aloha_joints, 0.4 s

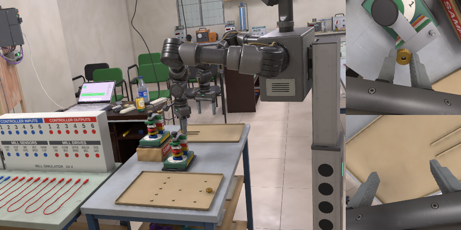R joints 96 23 -116 91 -66 5 76, 550 -200 151, 0 0 -100, 99 -14 0, 86. L joints 103 14 -125 96 -57 9 36, 529 144 166, -1 0 -100, 71 -70 0, 23. Torso joints 819. Base. Camera -291 1690 746, 47 -84 -27, -88 -46 -12
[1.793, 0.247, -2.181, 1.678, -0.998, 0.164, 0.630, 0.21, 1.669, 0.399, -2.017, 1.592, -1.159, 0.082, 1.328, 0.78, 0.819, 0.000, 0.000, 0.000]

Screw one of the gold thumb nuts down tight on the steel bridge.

[1.815, 0.230, -2.231, 1.687, -0.948, 0.172, -0.255, 0.08, 1.666, 0.398, -2.018, 1.588, -1.157, 0.082, 1.325, 0.78, 0.821, 0.000, 0.000, 0.000]
